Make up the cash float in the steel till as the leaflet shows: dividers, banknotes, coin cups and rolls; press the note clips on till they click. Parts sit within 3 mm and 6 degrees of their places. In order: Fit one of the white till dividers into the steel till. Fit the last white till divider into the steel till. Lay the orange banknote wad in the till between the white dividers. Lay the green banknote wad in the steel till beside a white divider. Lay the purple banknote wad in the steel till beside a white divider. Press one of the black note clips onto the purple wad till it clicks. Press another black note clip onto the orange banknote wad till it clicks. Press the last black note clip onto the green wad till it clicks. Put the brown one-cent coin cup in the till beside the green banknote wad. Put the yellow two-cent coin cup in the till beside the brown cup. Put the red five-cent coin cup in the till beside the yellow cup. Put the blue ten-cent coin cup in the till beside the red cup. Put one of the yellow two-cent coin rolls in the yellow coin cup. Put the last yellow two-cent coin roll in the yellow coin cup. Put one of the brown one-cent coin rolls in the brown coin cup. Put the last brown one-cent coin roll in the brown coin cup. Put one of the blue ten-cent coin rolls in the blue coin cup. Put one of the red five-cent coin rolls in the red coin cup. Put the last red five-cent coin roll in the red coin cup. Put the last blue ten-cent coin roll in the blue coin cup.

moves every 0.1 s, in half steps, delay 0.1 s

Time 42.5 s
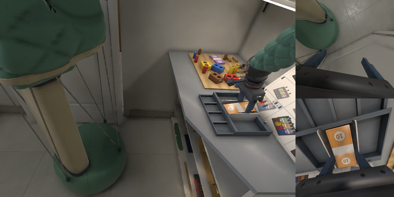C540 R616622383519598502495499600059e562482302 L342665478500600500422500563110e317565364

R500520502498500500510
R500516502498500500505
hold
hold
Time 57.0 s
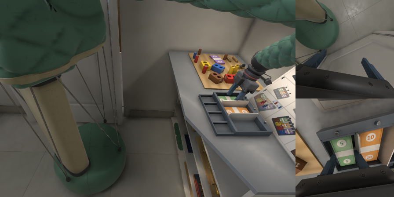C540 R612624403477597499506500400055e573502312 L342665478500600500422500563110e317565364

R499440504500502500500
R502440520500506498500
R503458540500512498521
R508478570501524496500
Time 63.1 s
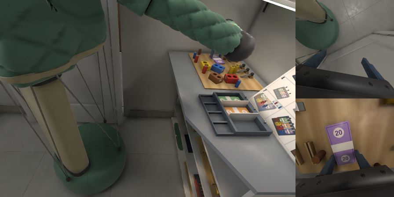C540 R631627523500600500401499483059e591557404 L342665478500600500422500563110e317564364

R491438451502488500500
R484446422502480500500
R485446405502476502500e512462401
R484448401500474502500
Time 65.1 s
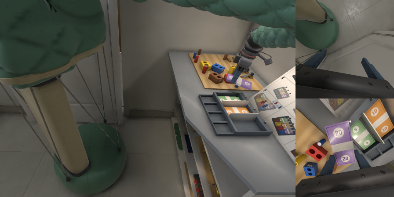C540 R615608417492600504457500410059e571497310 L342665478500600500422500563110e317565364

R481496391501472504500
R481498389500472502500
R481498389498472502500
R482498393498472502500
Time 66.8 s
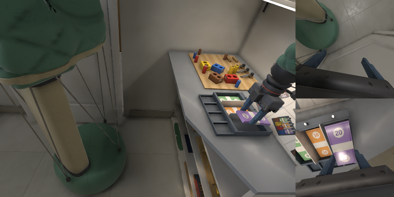C540 R606612361486599499505499400059e553470297 L342665478500600500422500563110e317565364

R503536505500500502500
R502522502
R497512507
R496510511
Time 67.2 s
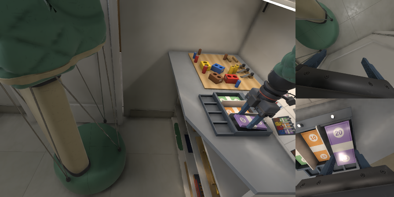C540 R606619361485599499506500400059e556474298 L342664478500600500422500563110e317565364

R498508509
R501508504
R501512504
R499514504
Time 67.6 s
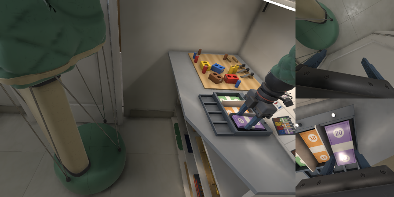C540 R606621362485599499506500400059e557475299 L342665478500600500422500563110e317565364

R499510504
hold
hold
R499500504
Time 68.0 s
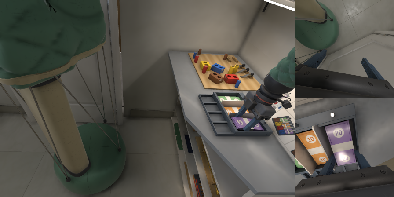C540 R606623362485599499506500400059e558476299 L342665478500600500422500563110e317565364

hold
R499506504
R499510504500500500510
R499510504500500500505
hold
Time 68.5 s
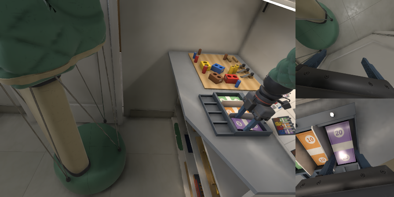C540 R606623362485599500506500400062e558476299 L342665478500600500422500563110e317565364

hold
R500506502498498500494
R501504504
R499496504
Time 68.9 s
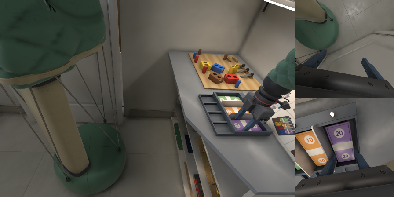C540 R606624362485599499507500400055e559477300 L342665478500600500422500563110e317565364

R498494502
hold
hold
hold
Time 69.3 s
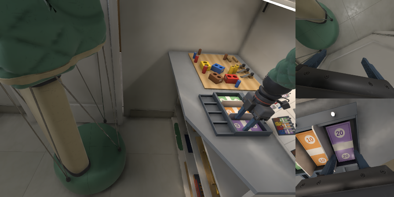C540 R606624362485599499507500400055e558477299 L342665478500600500422500563110e317565364

hold
hold
R501498504
R503498503
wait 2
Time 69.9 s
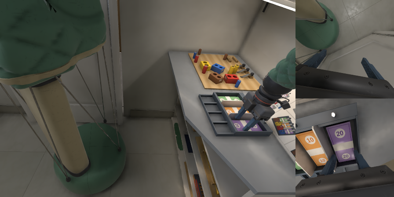C540 R606624362485599499507500400055e559477300 L342665478500600500422500563110e317565364

hold
R499468504
R501440506
R508438519
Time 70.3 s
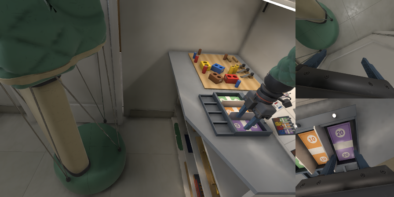C540 R607618363485599499507500400055e556474298 L342664478500600500422500563110e317565364

R516454535500502498479
R534474566502502498500e518534506
R548488592503500497500e535558517
R553498597502500498500e545568527
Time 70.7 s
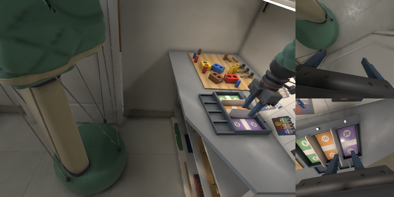C540 R613612375487599499506500400034e559479300 L342665478500600500422500563110e317565364

R551500597499500496500e546572531
R549498598501502494500
R547498598
R547498598501500496500
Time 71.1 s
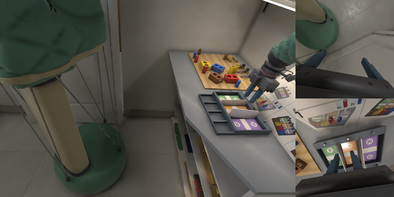C540 R625612396489599499505500400034e569494307 L342665478500600500422500563110e317565364

R547498598501500496500
R549496598501502494500
R548498594
R550500593499500496500
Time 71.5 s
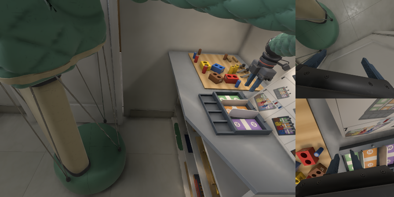C540 R635612416492600500504500400034e578510318 L342665478500600500422500563110e317565364

R552500595501500494500
R554500594501500494500
R556502592501500494500
R558502591
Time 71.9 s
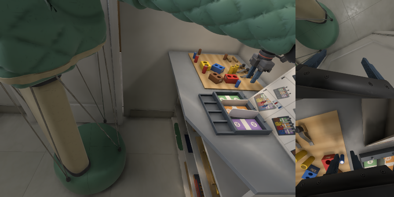C540 R648613437495600500504500400034e586526335 L342665478500600500422500563110e317565364

R559502589501500494500e531554591
R560502585e527546592
R559502579501502494500e522542589
R550502565e518534580
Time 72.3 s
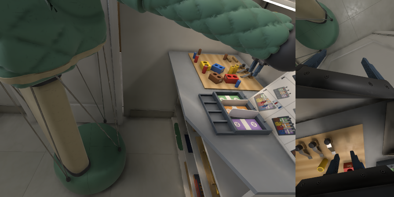C540 R661615455497600500503500400034e591536354 L342665478500600500422500563110e317565364

R541500552499500496500e514524569
R530496534
R519498522501500496500
R509498510
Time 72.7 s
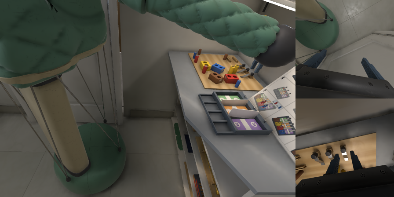C540 R668615464499600500503500400034e594540365 L342665478500600500422500563110e317565364

R500496502
hold
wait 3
R498496498
R495494497
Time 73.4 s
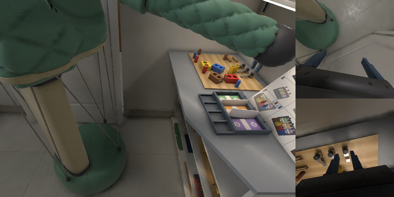C540 R669615465500600500503500400034e594540365 L342665478500600500422500563110e317565364

hold
hold
hold
R500510500
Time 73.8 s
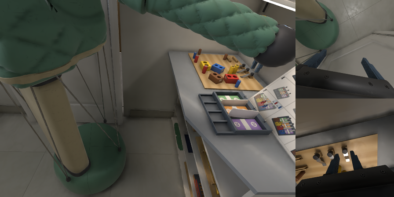C540 R668615464500600500503500400034e594540365 L342665478500600500422500563110e317565364

R500524498
R500530498
R500528500500502500500
R496520501
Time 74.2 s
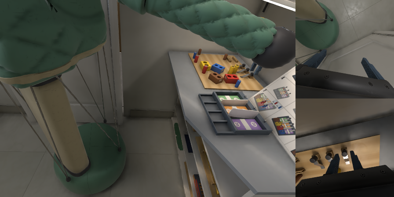C540 R669620464500600500503500400034e593542366 L342665478500600500422500563110e317565364

R496510501
hold
hold
R498496498500500500466
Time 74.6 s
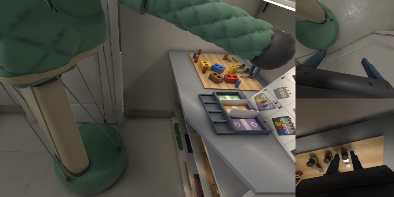C540 R669624464500600500502500400034e593543367 L342665478500600500422500563110e317565364

hold
hold
hold
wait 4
R496470499
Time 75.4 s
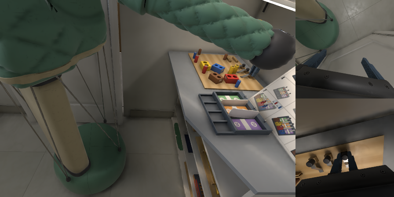C540 R669624464499600500503500400018e593543367 L342665478500600500422500563110e317565364

R490446492
R473440473
R454450453500498500500
R442460433
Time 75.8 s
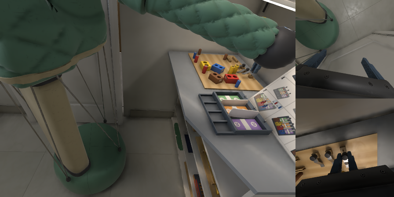C540 R665615460500600500503500400018e592538357 L342665478500600500422500563110e317565364

R433466423e478448404
R431472415
R435476414
R439486411
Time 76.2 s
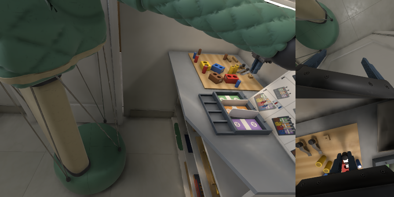C540 R652608443500600500503500400018e587525336 L342665478500600500422500563110e317565364

R442492407500498500500
R446496406
R448498399
R453498400
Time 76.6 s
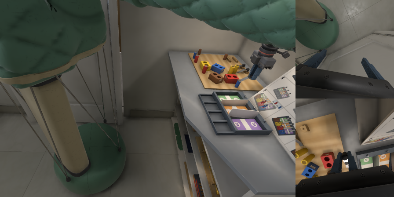C540 R640607423501600500504500400018e578510319 L342665478500600500422500563110e317565364

R458496397
R466496397500498502500
R474496395e457428454
R480498392e455436457
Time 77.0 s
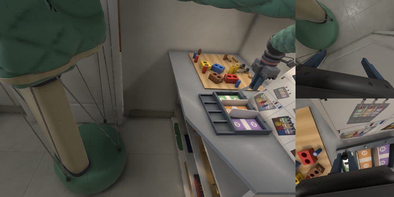C540 R632608401500600500505500400018e569492307 L342665478500600500422500563110e317565364

R488498394
R497498396
R502500399
R506504417
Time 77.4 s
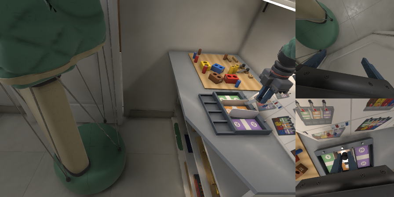C540 R630608378500600501505501400018e560480300 L342665478500600500422500563110e317565364

R508510435
R508512455498498500500
R506510474
R502504489
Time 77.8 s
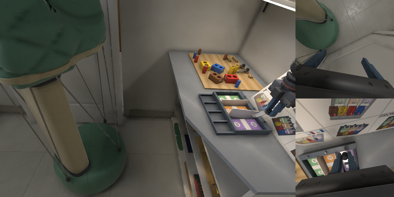C540 R632610365500600500506500400018e558477299 L342665478500600500422500563110e317565364

R500498498
hold
hold
hold
hold
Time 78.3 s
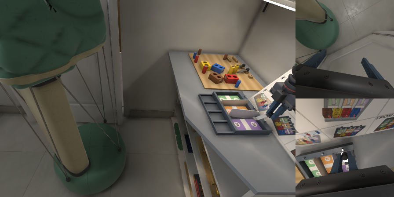C540 R632611363500600500506500400018e558477299 L342665478500600500422500563110e317565364

R501500504
R501500506
hold
hold
hold
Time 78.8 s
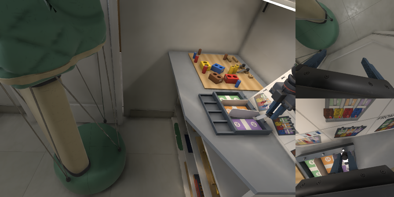C540 R632611364500600500506500400018e558478299 L342665478500600500422500563110e317565364

R501514506
R502530510
R502532510
R499524506
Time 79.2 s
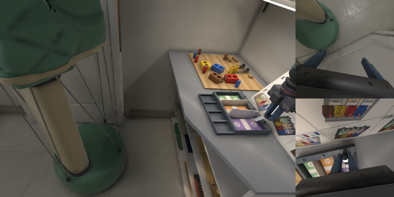C540 R633616365500600500506500400018e561481301 L342665478500600500422500563110e317565364

R498518502
R498518500
R498516500
R498514502
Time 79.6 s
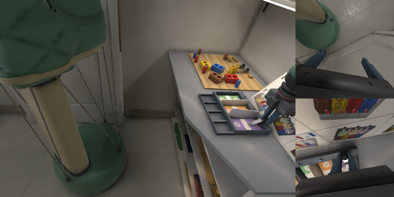C540 R633621365500600500506500400018e562483302 L342665478500600500422500563110e317565364

R498512502
R498518502
hold
R500516502500500500500
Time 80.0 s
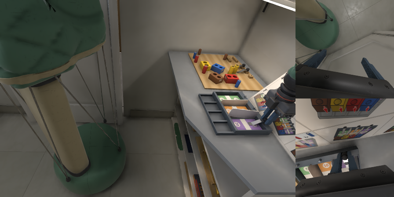C540 R633621365500600500506500400018e563484302 L342665478500600500422500563110e317565364

hold
hold
R498504500
R498492500
R498490500
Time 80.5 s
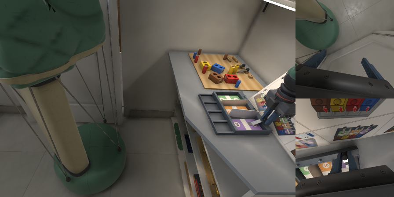C540 R633621365500600500506500400018e562483302 L342665478500600500422500563110e317565364

hold
hold
R500490502500500500510
R500490502500500500506
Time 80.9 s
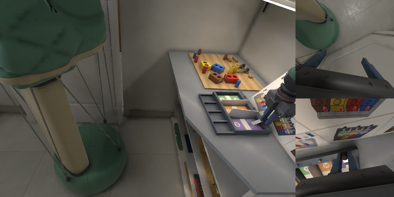C540 R633621365500600500506500400018e562483302 L342664478500600500422500563110e316565364

hold
hold
hold
hold
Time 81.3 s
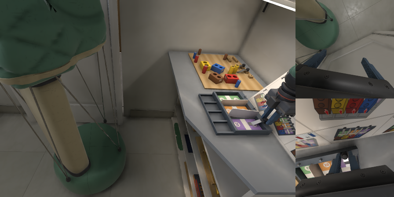C540 R633620365500600500506500400024e562483302 L342665478500600500422500563110e316565364

R497494503
R491470504
R481446506e478474484
R455442510e471466480
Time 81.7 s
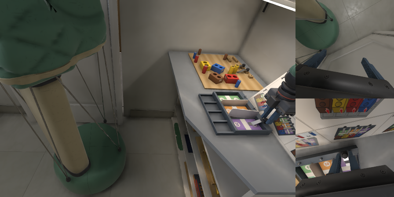C540 R632617366500600500506500400024e559479300 L342664478500600500422500563110e316565364

R430456518500500500476e472462484
R415476521e477468489
R407492525e482476492
R417500523
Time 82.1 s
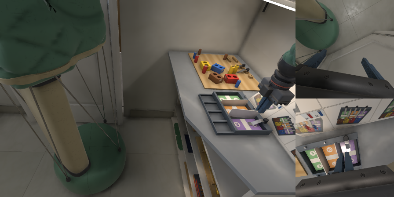C540 R617609369501600500506500400000e554471297 L342665478500600500422500563110e317565364

R433504519
R450508513
R467512509
R481514506
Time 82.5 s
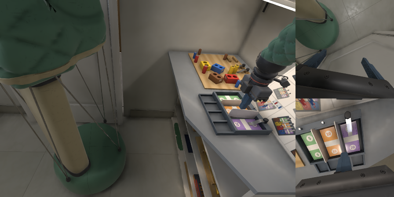C540 R603610372500600500506500400000e553469297 L342665478500600500422500563110e317565364

R495514503
R497516503
R496518501
R496520501
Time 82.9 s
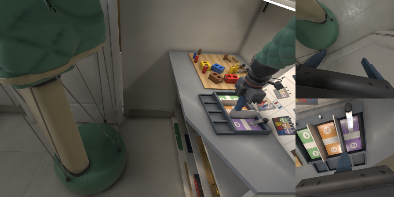C540 R602614373500600500506500400000e554471297 L342665478500600500422500563110e317565364

R496516501
R497510503
R497504503
R498500502
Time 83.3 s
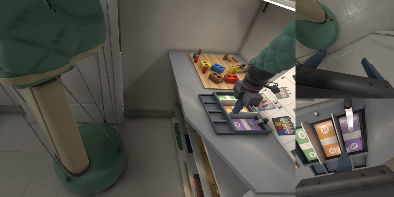C540 R601618373500600501506501400000e555472298 L342665478500600500422500563110e317565364

hold
hold
R505480511
R514464526
R530468551
